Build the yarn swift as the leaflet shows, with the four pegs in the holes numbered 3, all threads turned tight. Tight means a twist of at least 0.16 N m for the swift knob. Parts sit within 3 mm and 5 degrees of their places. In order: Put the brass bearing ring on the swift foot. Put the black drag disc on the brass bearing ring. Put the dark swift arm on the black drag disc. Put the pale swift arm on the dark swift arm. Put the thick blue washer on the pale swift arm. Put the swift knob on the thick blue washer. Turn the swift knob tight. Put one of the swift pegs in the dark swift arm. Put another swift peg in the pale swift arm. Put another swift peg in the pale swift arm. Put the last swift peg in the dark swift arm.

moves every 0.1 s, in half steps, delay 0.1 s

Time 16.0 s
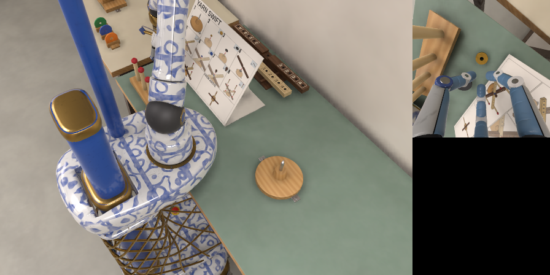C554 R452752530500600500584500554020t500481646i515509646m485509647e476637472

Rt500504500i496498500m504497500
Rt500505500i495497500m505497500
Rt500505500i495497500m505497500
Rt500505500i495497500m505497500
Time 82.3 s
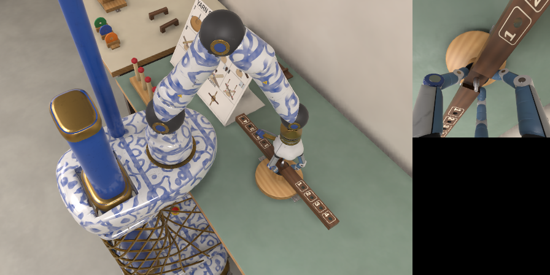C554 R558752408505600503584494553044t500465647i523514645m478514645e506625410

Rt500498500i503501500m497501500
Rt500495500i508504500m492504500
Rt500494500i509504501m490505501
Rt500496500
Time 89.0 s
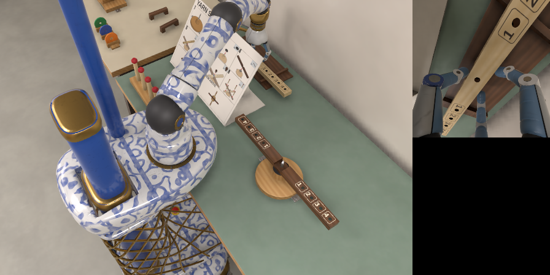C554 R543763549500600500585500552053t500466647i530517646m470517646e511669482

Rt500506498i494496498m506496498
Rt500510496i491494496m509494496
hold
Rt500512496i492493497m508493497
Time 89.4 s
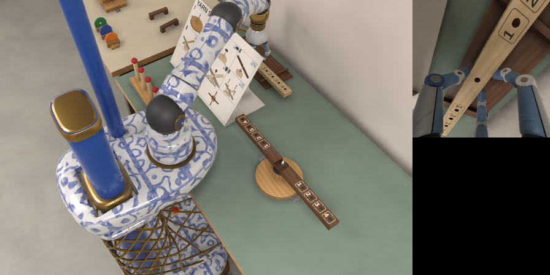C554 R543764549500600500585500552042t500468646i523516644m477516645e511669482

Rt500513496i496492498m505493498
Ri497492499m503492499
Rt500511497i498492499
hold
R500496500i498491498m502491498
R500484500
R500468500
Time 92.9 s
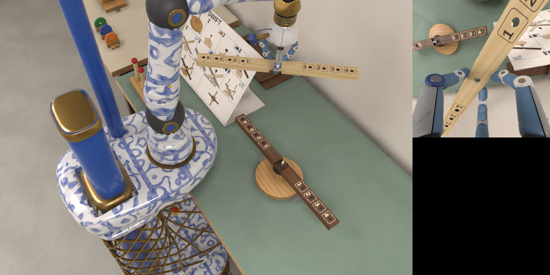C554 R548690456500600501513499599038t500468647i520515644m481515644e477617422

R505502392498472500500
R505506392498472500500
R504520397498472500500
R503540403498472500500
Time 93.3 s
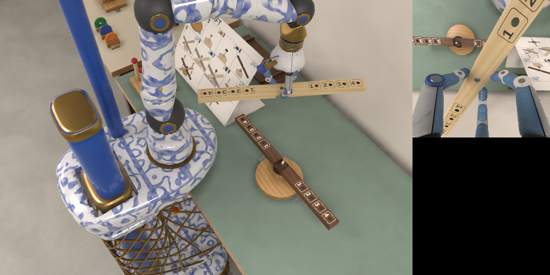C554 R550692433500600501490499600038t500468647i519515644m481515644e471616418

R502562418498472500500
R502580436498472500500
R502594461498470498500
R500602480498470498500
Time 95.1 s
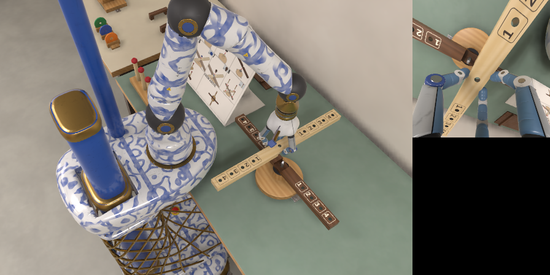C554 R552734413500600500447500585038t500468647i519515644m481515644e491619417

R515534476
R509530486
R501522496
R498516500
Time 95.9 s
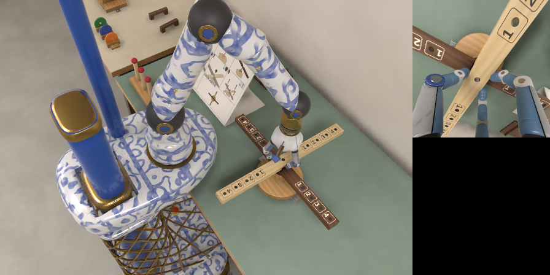C554 R555744409500600499447501585038t500468647i519515644m481515644e500623416

Ri498492499m502492498
hold
hold
hold
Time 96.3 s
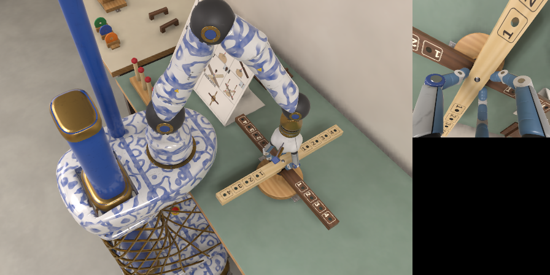C554 R555745409500600499447501585038t500468647i519515644m481515644e501623416

R502500502
R502504502
R502506502
R500506500
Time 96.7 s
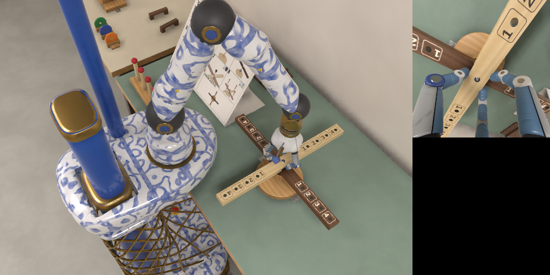C554 R555746409500600499447501585038t500468647i519515645m481515644e502623417

R500506500
R500506500
hold
hold
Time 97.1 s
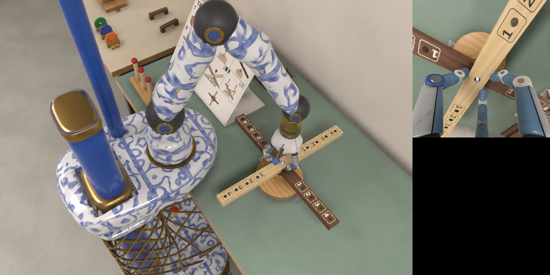C554 R555748409500600499447501585038t500468647i519515645m481515644e503624416

R500502500t500509497i498495498m502495498
Rt500503499i499498499m501498499
Rt500499500i501500500m499500500
Rt500499500i501501500m499501500
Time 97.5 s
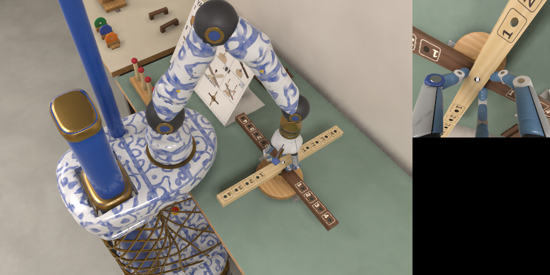C554 R555748409500600499447501585039t500467647i519515644m481515644e503624417

Rt500498500i502501500m498501500
Rt500497500i503501500m497501500
Rt500493500i508503501m493503501
Rt500490501i511504502m490504502
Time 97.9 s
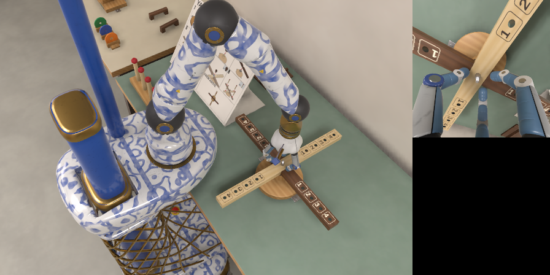C554 R555748409500600499447501585043t500466646i522516645m478516644e503624417

Rt500490501i510503502m490503502
Rt500492500i507502501m492502501
Ri504501500
Rt500497500
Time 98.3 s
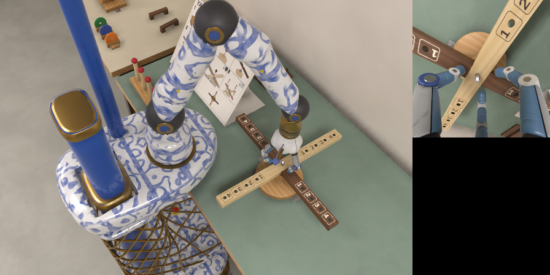C554 R555748409500600499447501585063t500456646i532519646m468520646e503624417

hold
Rt500500501
Rt500501500
Rt500502500
R500494500t500502500
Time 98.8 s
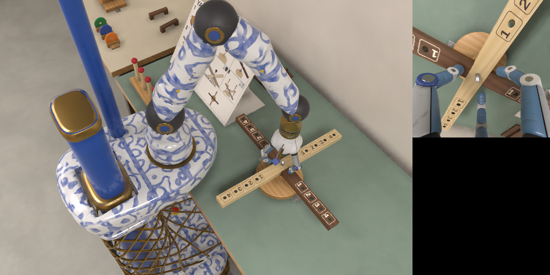C554 R555748409500600499447501585066t500456647i534520646m467520646e503624417

R500484500t500502500
R500470500t500503500
R500456500t500503500
R500452500t500503500
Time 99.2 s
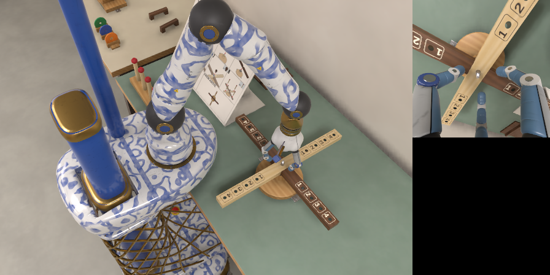C554 R555743409500600499447501585064t500458647i534520646m467520646e500623417

R500460500
R500474500m499500501
hold
R502498500
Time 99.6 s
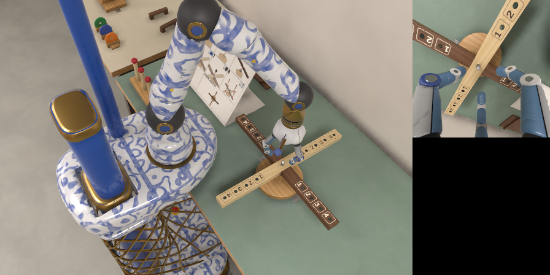C554 R555735409501600499447501585063t500460647i534520646m466520646e494620416

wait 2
Rt500499500i502500501m499500500
Rt500489503i510505503m491505502
Rt500475504i523513504m478513503
Rt500464501i530518501m470517501
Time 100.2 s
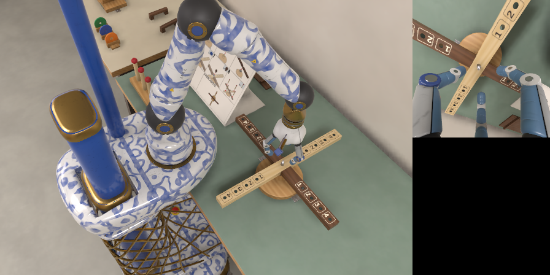C554 R555735409500600499447501585074t500455648i539522648m461522648e494620416

Rt500468497i528516497m471516497
Ri518510496m482510496
hold
hold
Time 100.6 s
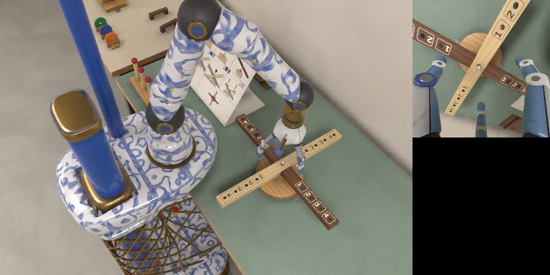C554 R555735409500600499447501585142t500420648i568539648m432539648e494620416

hold
hold
B494499500
B480498500
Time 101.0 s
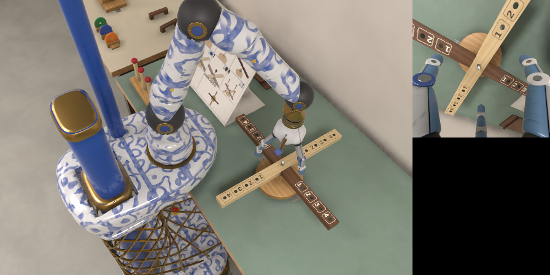C554 R555735409500600499447501585142t500418647i571541647m429541646e494620416

B466496500
B456494500
B453494500
B457495500
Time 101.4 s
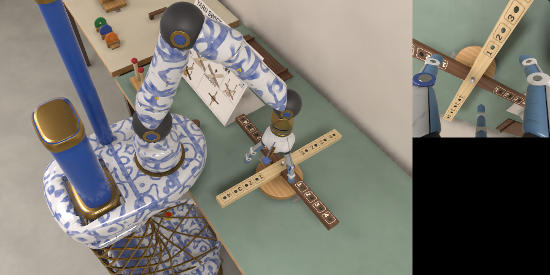C554 R543735399500600499447501585142t500418647i571541647m429541646e479620405

B468496500
B484498500
B495495500
B496488500
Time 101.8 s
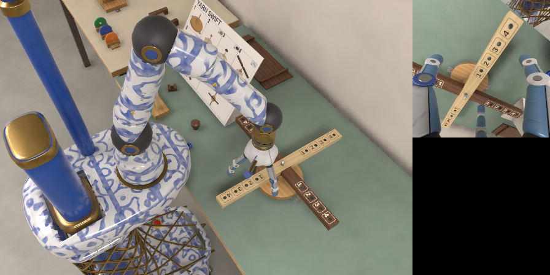C554 R534735391501600500447501585142t500418647i571541647m429541646e472620399

B493479500
B491471500
B489465500
B488462499
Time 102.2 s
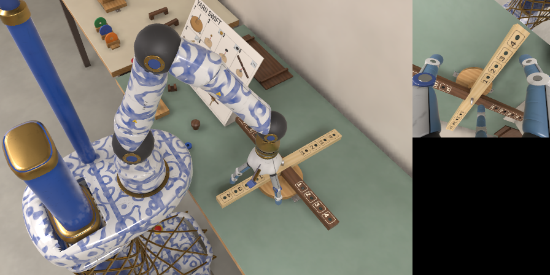C554 R537735381500600499447501585142t500418647i571541647m429541646e476620386

B488462499
B489465500
B491471500
B493478499
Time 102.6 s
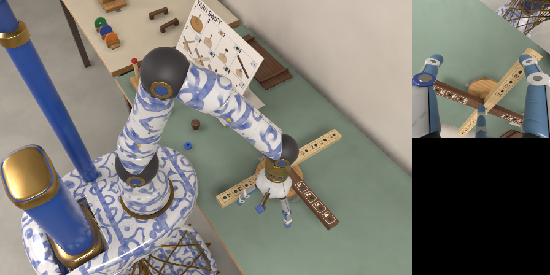C554 R541735364500600499447501585142t500418647i571541647m429541646e480620371

B496487499
hold
hold
hold
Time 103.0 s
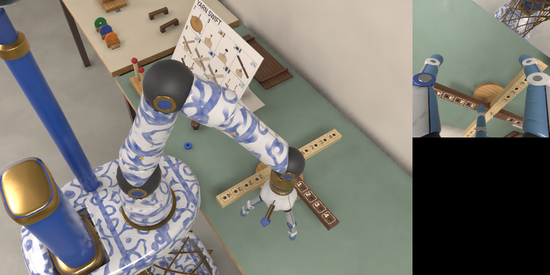C554 R542735360500600499448501585142t500418647i571541647m429541646e480620367

hold
hold
hold
R494502518500496500500t500506500i496498500m505497500
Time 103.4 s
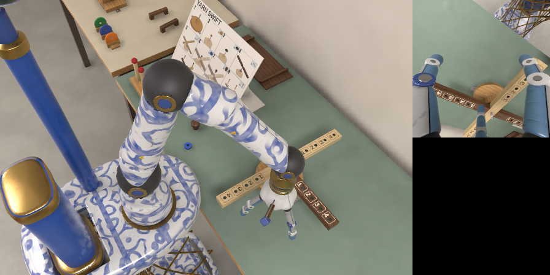C554 R542735360500600499448501585142t500418647i571541647m429541646e480620367

R486504538500490500500t500511500i491495500m510495500
R475506565500482500500t500512500i490494500m511494500
R467510583500476500500t500510500i491495500m510494500
R463510594500474500500t500507500i491495500m510494500
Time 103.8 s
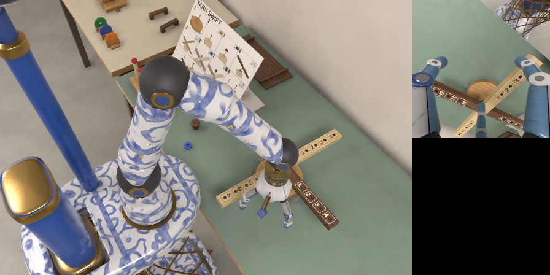C554 R538737370500600499439501579125t500429647i561535647m440535647e477619370

R462510598502472500500t500505500i491495500m510494500
R458510597502472502500t500505500i491495500m510494500
R455510596502472502500t500506500i491495500m510494500
R451512593502472502500t500507500i490495500m510494500
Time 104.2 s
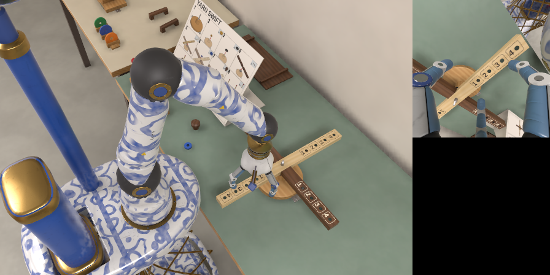C554 R529739389501600499426501567106t500436647i553530647m450529647e474619373

R444512590502472502500t500508500i490494500m510494499
R439512587502472502500t500509500i490494499m510494495
R434512582500474500500t500509500i490494495m510494491
R427512577500474500500t500508499i490494490m511494487
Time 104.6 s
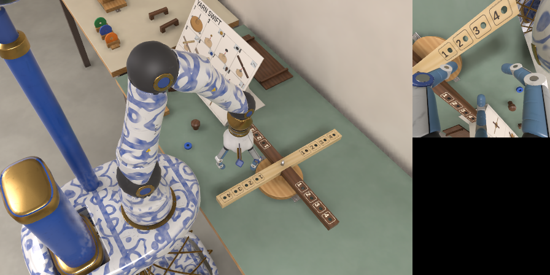C554 R517742409501600499413501549082t500445647i541524647m461522645e472619378

R422510574502472502500t500508500i489494487m510495490
R419512569502472502500t500511494i491495490m504498494
R418516565502472502500t500512490i496498494m503498498
R417524561503472503500t500512488i497498498
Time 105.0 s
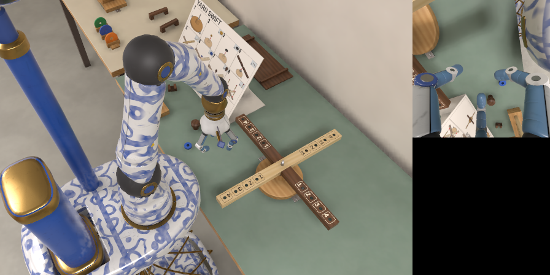C554 R499744425501600499405502530056t500456646i528516634m473516633e470619383

R421532558501472504500t500510491i499499499m501500500
R433548549500474502500t500505500i496497499m503498499
R447562538502476502500t500496503i499499500m501500500
R468556523502482502500t500499500
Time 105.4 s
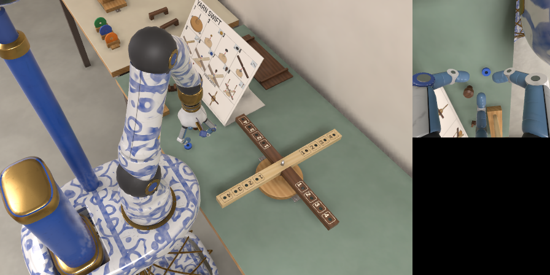C554 R482752437501600499400501509044t500469634i525515632m475515632e472622393

R490542508502488502500t500502496
R498524500t500502497i498499499m502499499
R500508500502498500500t500504498i495497498m505497498
Rt500499499i500501500m499500500
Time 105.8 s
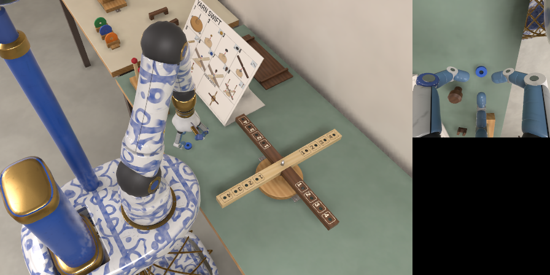C554 R478762440500600500400500499042t500469634i524514632m476514632e475627403

R502498500500500500500t500502498i498499499m501499499
Rt500501499i503502501m497502501
Ri503501501m498501501
hold
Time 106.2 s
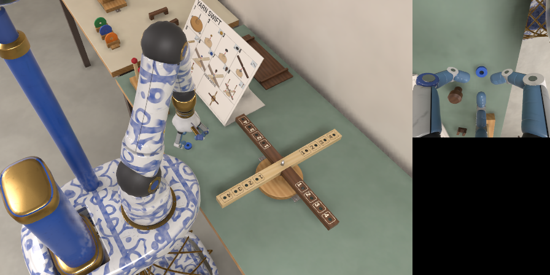C554 R478762440500600500400500499039t500470632i522513631m477513631e475627403

R500500500
R500502500
R500516500
R498532500
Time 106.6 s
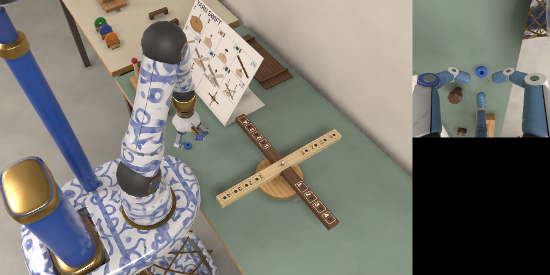C554 R478762440500600500400500499042t500471632i525514632m475514632e475627403

R498538500
R498532502
R498518500
R500506500
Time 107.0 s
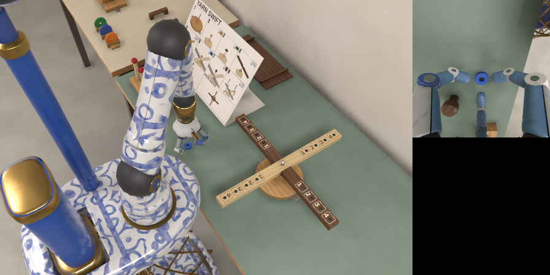C554 R477770441500600500400500499042t500471632i525514632m475514632e477631410

hold
hold
hold
R500506500
R500512500t500504500i498499500m502499500
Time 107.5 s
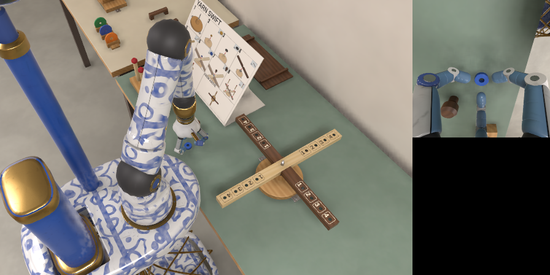C554 R477770441500600500400500499042t500471632i525514632m475514632e477632411

R500512500t500502500
R500510500t500504499i495498498m504497498
R500508500t500499500i500501500m500500501
R500506500t500501500i498499499m502499499
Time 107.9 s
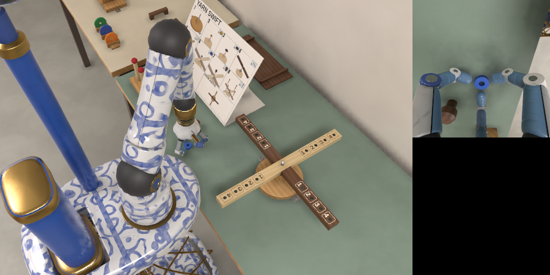C554 R477773441500600500400500499036t500474632i522513632m478513632e477633414

R500506500i500500501m500500501
R500506500i499499500m502499499
Rt500503499i496497499m504497498
Rm504497498
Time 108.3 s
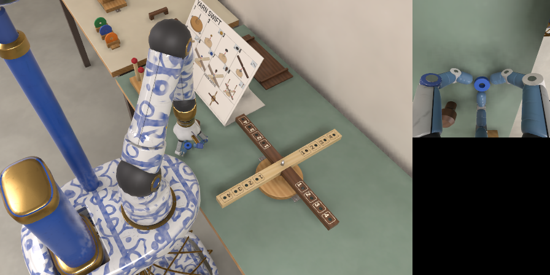C554 R478774441500600500400500499035t500474632i522513632m479512632e477634415

Rm504498499
Rt500501501i500500501m500500502
Rt500503502i497499502m502499503
Rm502499502
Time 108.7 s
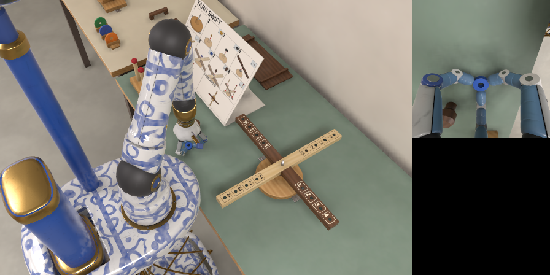C554 R478774441500600500400500499028t500477631i519511631m482510631e477634415

Rt500504501m503498501
Rt500499500i499500500m501500500
Rt500502499i497498498m503498498
Rt500502498i496497497m504498497
Rt500504498i495497497m505498497
hold
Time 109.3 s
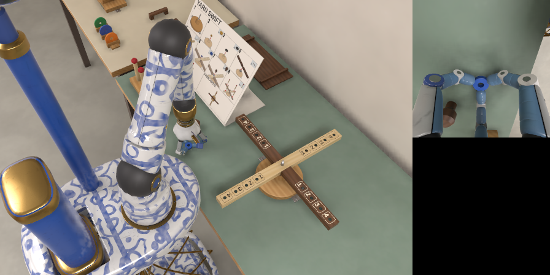C554 R478774441500600500400500499024t500479632i517509632m484509632e477634415

Rt500503499m504498498
hold
R500500500
R500486500
R505470497
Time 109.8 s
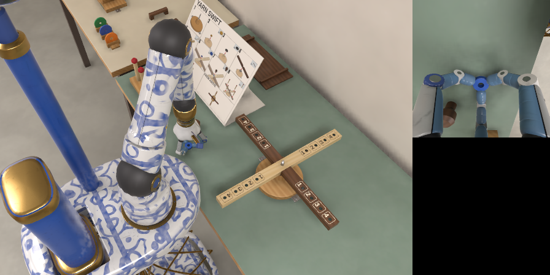C554 R477774441500600500400500499023t500479632i517509632m484509632e477634415

R526458486500502500500
R548450477500504500500
R569452470500504500500
R580456464500504500500
